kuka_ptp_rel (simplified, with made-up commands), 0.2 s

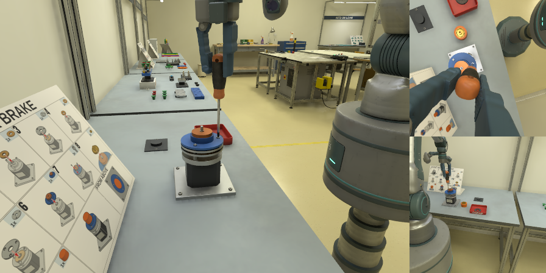R joints -28 22 96 -3 65 -45, 501 237 296, -2 -6 -100, -96 28 1, 31. Torso joints 244. Base. Camera 437 813 376, 18 -91 -38, -98 -19 0

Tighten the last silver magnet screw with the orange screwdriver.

PTP_REL {A1 0.18, A2 0.92, A3 -1.40, A4 0.87, A5 0.78, A6 17.86}
GRIP(21.7)
